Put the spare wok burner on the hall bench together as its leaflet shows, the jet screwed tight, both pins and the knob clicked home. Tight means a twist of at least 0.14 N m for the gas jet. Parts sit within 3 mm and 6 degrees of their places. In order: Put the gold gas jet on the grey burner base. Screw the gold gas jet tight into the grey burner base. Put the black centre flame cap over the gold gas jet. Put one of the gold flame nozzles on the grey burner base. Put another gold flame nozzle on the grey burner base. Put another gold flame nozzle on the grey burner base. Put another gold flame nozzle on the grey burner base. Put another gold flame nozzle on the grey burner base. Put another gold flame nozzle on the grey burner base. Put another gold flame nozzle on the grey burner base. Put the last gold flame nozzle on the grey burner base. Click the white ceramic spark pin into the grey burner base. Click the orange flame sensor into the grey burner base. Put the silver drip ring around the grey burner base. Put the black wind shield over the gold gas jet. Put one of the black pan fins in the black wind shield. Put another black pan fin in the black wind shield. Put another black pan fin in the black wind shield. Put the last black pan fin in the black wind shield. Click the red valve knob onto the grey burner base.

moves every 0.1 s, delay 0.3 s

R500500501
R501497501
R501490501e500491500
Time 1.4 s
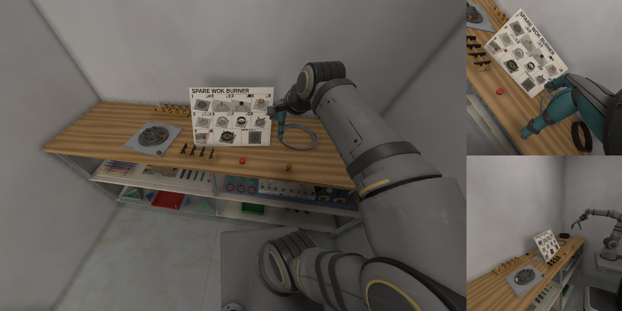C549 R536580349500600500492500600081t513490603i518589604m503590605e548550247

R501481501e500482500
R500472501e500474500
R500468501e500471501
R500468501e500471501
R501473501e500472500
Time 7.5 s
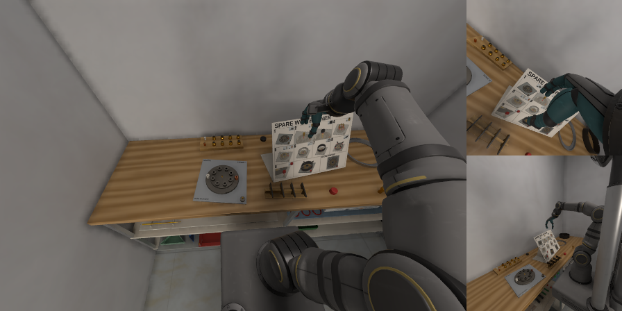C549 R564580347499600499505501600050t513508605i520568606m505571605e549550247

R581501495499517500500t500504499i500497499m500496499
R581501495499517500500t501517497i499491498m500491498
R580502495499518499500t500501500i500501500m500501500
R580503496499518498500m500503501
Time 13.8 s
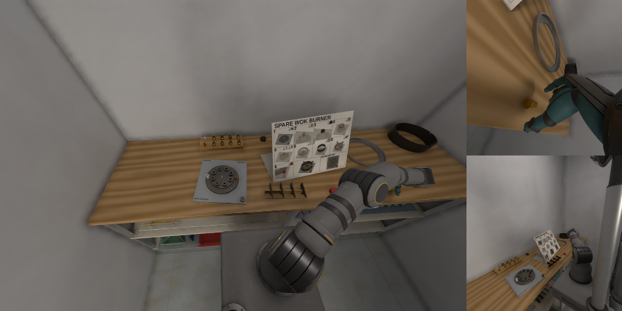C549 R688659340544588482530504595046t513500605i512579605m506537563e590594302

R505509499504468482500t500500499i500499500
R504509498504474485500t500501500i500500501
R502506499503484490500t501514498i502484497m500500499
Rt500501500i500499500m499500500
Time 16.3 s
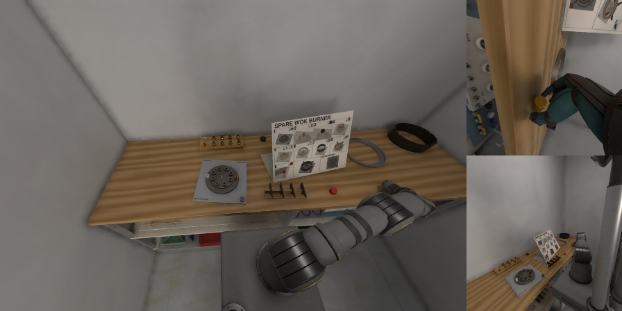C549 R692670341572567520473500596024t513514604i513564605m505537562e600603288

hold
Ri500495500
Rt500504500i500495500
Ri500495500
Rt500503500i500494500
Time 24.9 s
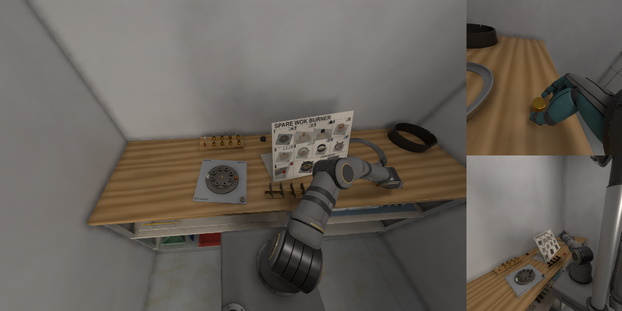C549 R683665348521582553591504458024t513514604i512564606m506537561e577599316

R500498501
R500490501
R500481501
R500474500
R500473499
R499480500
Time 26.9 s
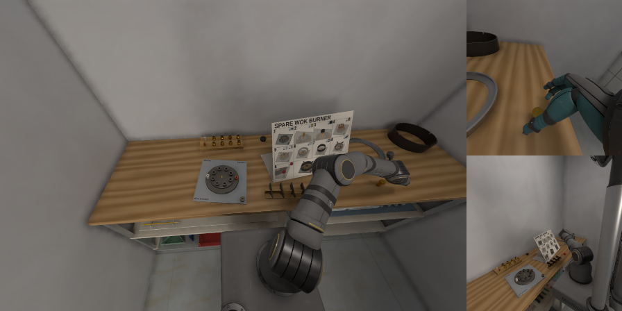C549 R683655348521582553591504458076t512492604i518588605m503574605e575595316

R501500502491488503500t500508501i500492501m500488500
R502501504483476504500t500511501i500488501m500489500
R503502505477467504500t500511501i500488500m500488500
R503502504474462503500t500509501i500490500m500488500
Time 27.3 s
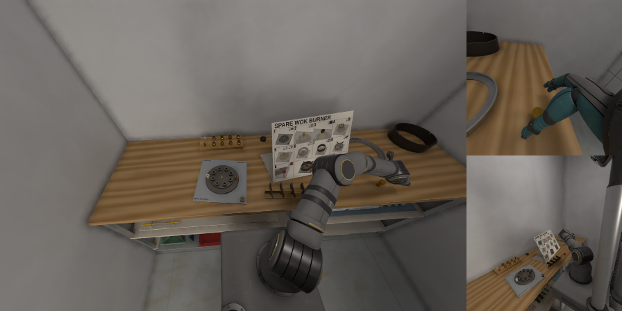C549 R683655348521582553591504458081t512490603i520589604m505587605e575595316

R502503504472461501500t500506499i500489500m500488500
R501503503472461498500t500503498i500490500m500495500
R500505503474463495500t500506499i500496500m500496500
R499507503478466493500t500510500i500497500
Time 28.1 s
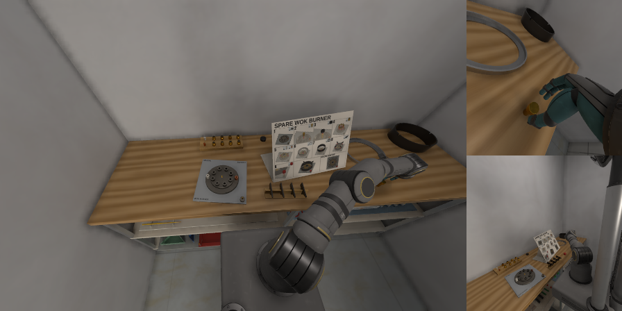C549 R683658349498600507596500528043t512510605i520566606m505564605e588602307

hold
Rt500501500
R500501500
R499502500
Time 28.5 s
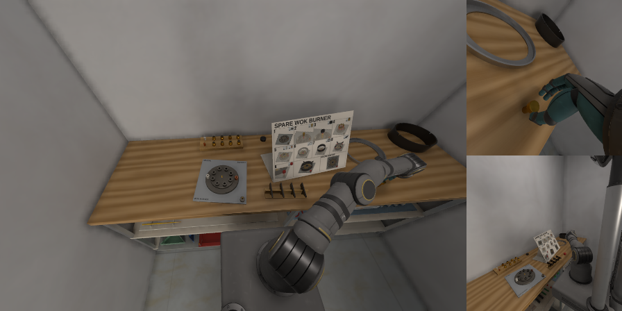C549 R683659349500600500592500539037t513514605i520563605m505563605e588603306

R499508500
R499515500
R499517500
hold
hold
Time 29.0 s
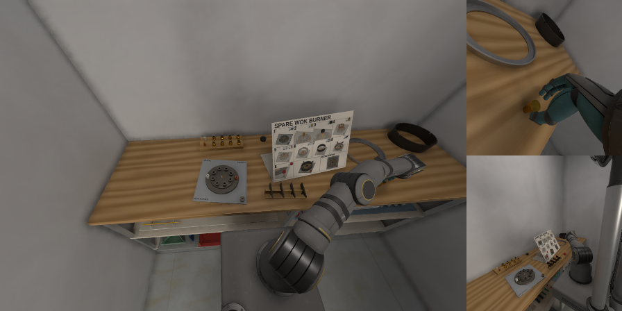C549 R683661349500600500592500539037t513515605i520563605m505564605e588603307

hold
hold
Rt500503500i500498500m500497500
Rt500505500i500495500m500495500
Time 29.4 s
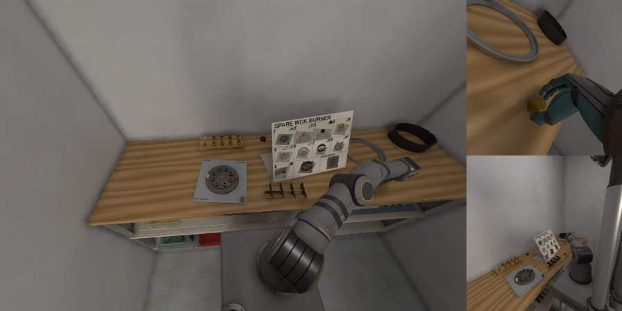C549 R683664349500600500592500539037t513515605i520563605m505564605e589605307

Rt500505500m500495500
Rt500505500i500495500m500495500
Rt500504500i500495500m500495500
Rt500505500i500495500m500495500
Rt500505500i500495500m500495500
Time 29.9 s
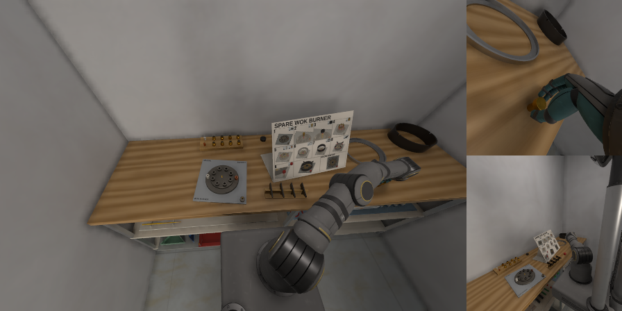C549 R683664349500600500592500539028t513519605i520559605m505559605e589605307

Rt500500499i500497500m500499500
Rt500507498i500497499m500496498
Rt501516496i499494498m500493497
R499497500500499500500t502522493i499492497m500491496
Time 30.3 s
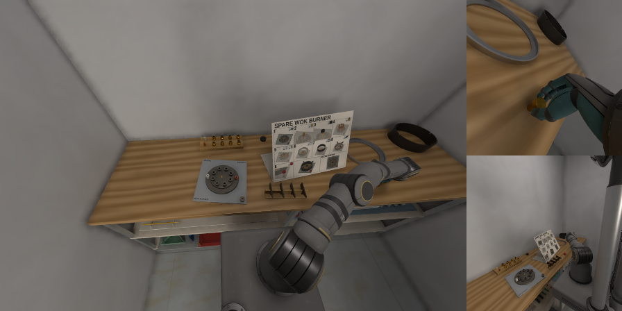C549 R683664349500600500592500539020t513522605i520554606m505554606e589605307

R499482500500496500500t502520493
R498465501500491500500t502520493i498490497m499489496e497483498
R486450501500486500500i498489497e487463503
R471446501500482500500
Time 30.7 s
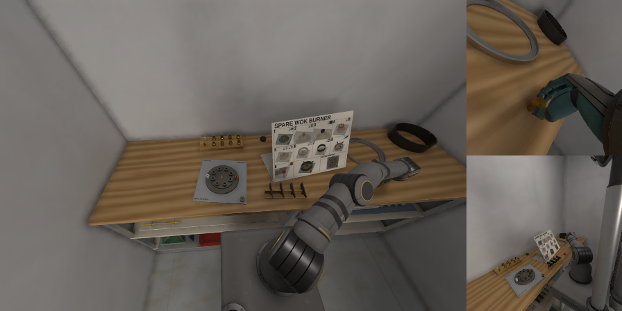C549 R683664349500600500592500539018t513524604i520554605m505554605e589605307

R451453503500478500500
R435466503500475500500
R425480504500472501500
R420489504499470501500
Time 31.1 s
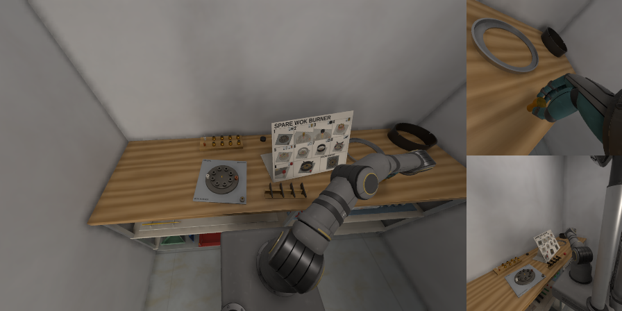C549 R678649349500600500585500553017t513524604i520554605m504553606e585595307

R419495504499468501500
R419498504499466501500e468460476
R420499504500465501500e472467475
R420500504500463501500
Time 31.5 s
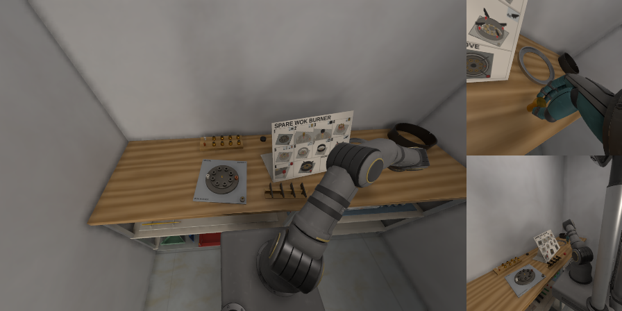C549 R656642350501600500565499576017t513524604i520554605m504553606e572573305

R420499504500462501500
R420499503499461501500
R420499503499461501500
R421500503499460501500
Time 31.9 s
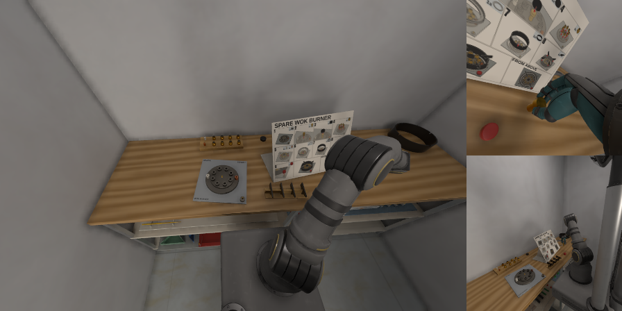C549 R630642351501600500532499595017t513524604i520554605m504553606e562561297

R421500503500460501500
R421500504500459501500
R421500503500459501500
R421500504499459501500
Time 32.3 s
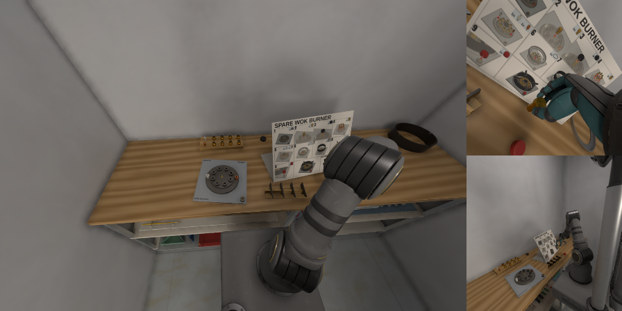C549 R605642352501600500489500599017t513524604i520554605m504553606e556554290

R421500503499460501500
R421500503499460501500
R421500503499461501500
R422500503500461500500
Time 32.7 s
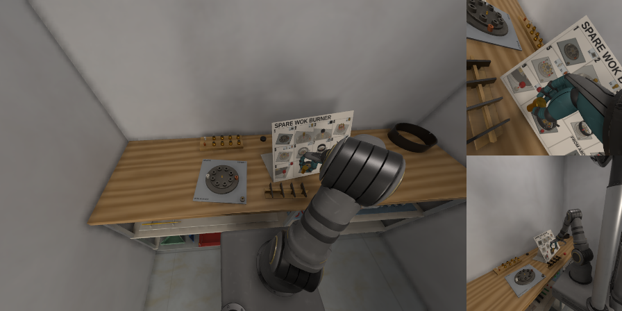C549 R579642353501600500447500585017t513524604i520554605m504553606e551552286

R422500503500462500500
R422499503500463501500
R422499503499465501500
R422500503500466501500
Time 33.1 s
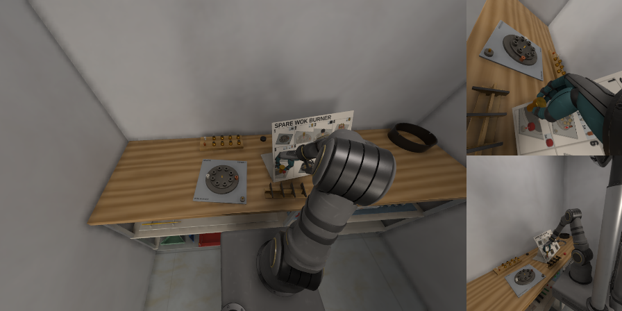C549 R554642354501600500416500554017t513524604i520554605m504553606e547551286

R422500503500468501500
R422500503500469500500
R422500503500471500500e479510521
R423503502500473500500e477512523
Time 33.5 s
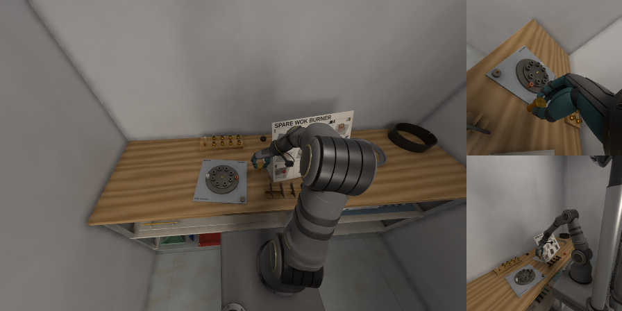C549 R529642355500600500401500517017t513524604i520554605m504553606e543552289

R427511502500476501500e476516526
R435520502500479501500
R453528501500484501500
R472531501500489501500
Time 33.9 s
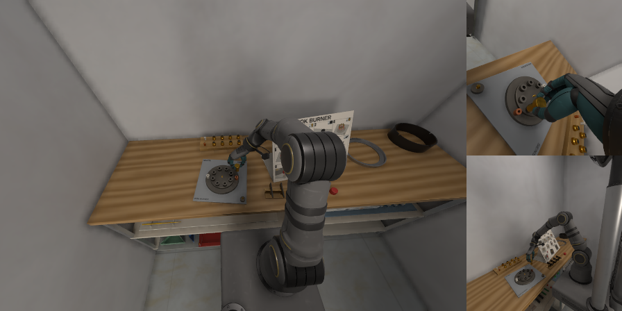C549 R504643356501600500401501484017t513524604i520554605m504553606e537555295

R488524500500493501500
hold
Rt501519494i498489496
R501501500501500500500
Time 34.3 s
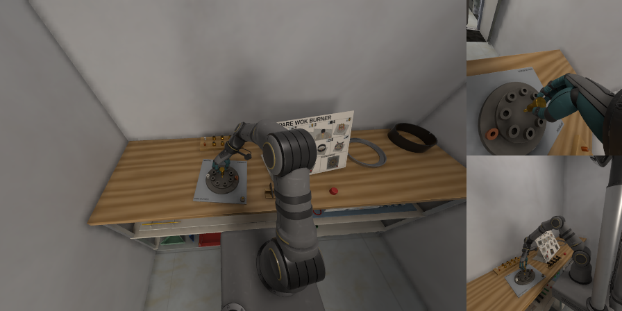C549 R489651356500600499406500467017t513524604i520554605m504553606e531561304

hold
hold
R501499500
hold
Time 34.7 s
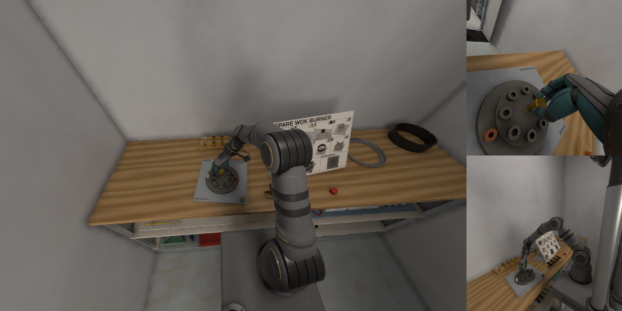C549 R488654356500600500406500465017t513524604i520553605m504553605e530563306

hold
R502499500
hold
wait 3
R501500501500500502500
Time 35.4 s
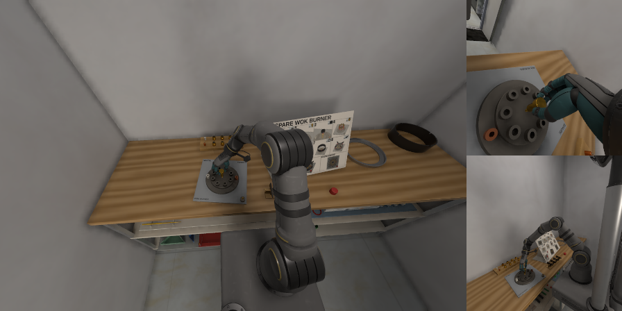C549 R488653356500600500406500465017t513523604i520553605m504553605e530563306

R502500502501500503500
R502502502
R501504501
R500508500
R500510500
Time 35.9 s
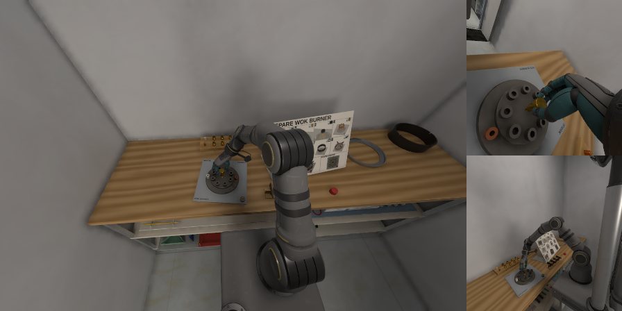C549 R489654356498600501406499465017t513523604i520553605m504553605e531563306

R501508500
R501505500
hold
hold
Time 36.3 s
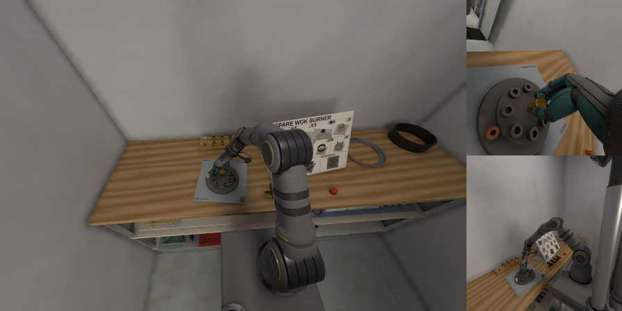C549 R488656356498600501406498465017t513523604i520553605m504553605e531564307

R501500500500521500500
R500500501500543500500
R500500501500560500500
R500500501500567500500
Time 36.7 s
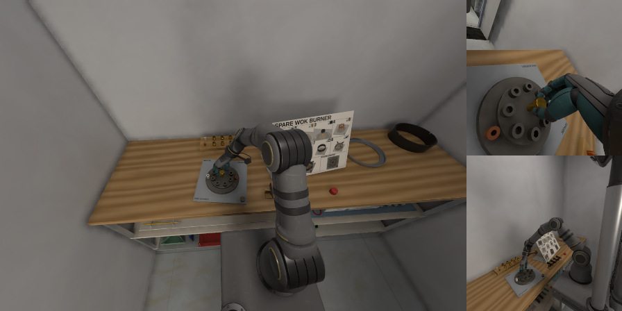C549 R488657356498600501406498466017t513524604i520553605m504553606e531564308

R500500501500568500500
R501500501500565500500
R502500500500547500500
R502500499500527500500t501521493m501492496
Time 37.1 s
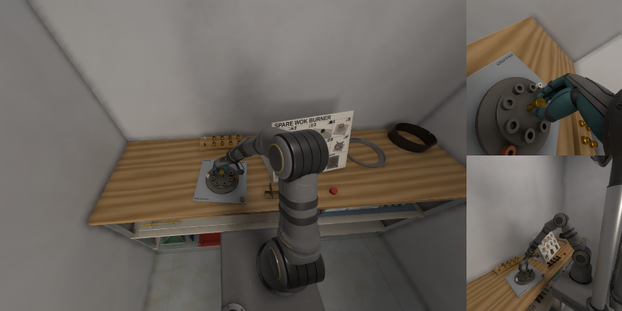C549 R488657357498600502404498528017t513523605i520553605m504552605e532558300

hold
R502500500
hold
hold
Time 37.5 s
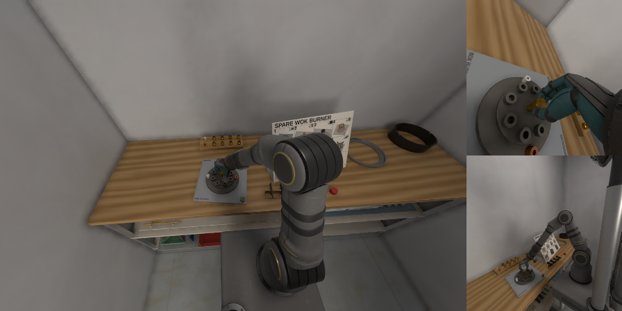C549 R488657357500600503429498571017t512523604i520553605m505553605e533553292

hold
Rt501510497i499494498m500495498
Rt500499500i500499500m500499500
Ri500501500m500501500
Rt500498500i500501500m500501500
Rt500498500i500502500m500502500
Rt500497500i500502500m500502500
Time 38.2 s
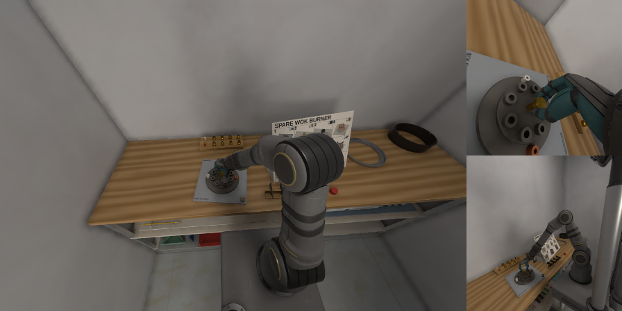C549 R489657357500600503430498572020t512522604i521555605m506555606e533553291

Rt500497500i499505500m500505499
Rt501498500
Ri500502500m499503500
Rm499500500
R499499501499490500500e495502502
R499499501498473498500
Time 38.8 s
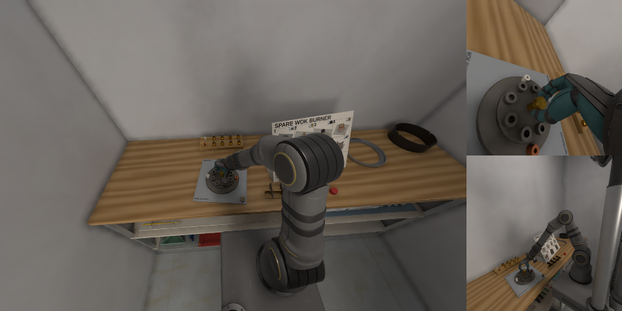C549 R489657357500600503430498572029t512519604i520560605m506560605e533553291

R499500500497456497500
R501501500497444495500
R503501499497436493500
R503501499498432493500
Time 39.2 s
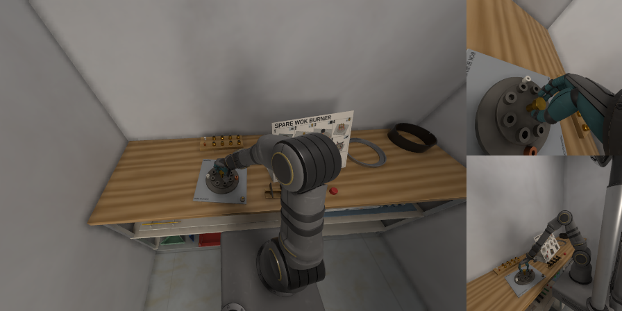C549 R488657357499600503423498564029t512519604i520560605m505560605e532554292

R503501499499431493500e487526532
R502500500501431493500
R501500499502431494500
R501500499503431494500
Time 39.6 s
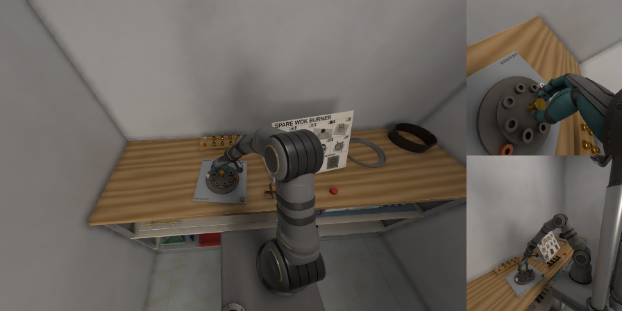C549 R488657356505600502400505503029t513518604i520560605m505560605e530559301

R502500499504431495500
R502500499505431496500
R502500499506431498500
R502499499505431499500e482507499
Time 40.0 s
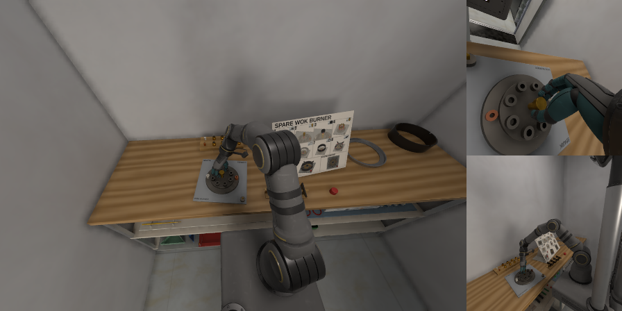C549 R488657356508599509427512433029t513518604i520560605m505560605e525567309

R501499500503436500500
R501499500501455500500
hold
R501500500500491500500
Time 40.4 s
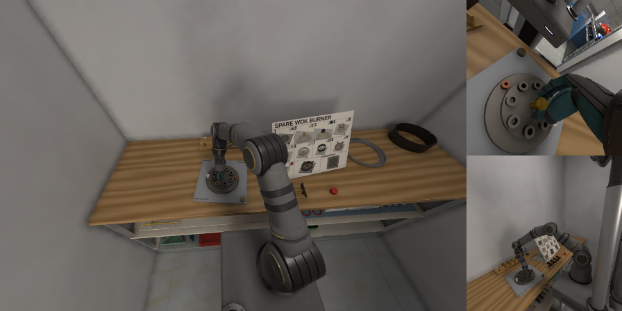C549 R489657356500598519495519402029t513518604i520560605m505560605e520572312

hold
hold
Ri500499500
Rt500505500i500494500m500495500
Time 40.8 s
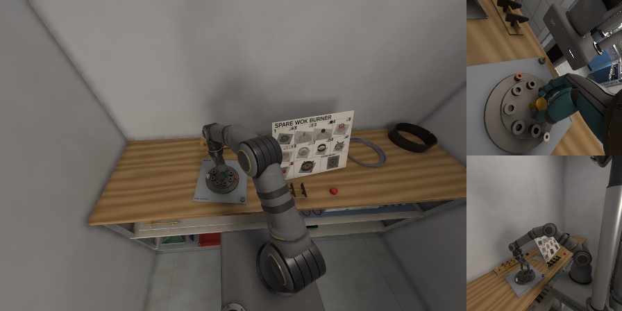C549 R489657356493598519533520408029t513518604i520560605m505560605e518572311

hold
Ri500494500m500495500
Rt500499500i499494500m500495500
Rt500505499i499497499m500498499
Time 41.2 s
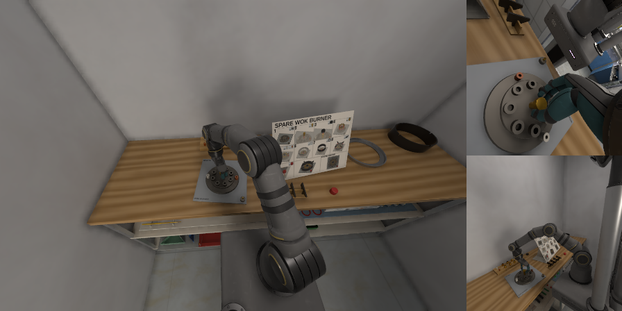C549 R489657356492598519534520408024t513521604i521557606m505558605e518572311

Rt501514497i499494498m500495498
Rt502521493i498491496m500492496
hold
R500499499501515500500t502520493i498489496m500490496
R499499499501538500500
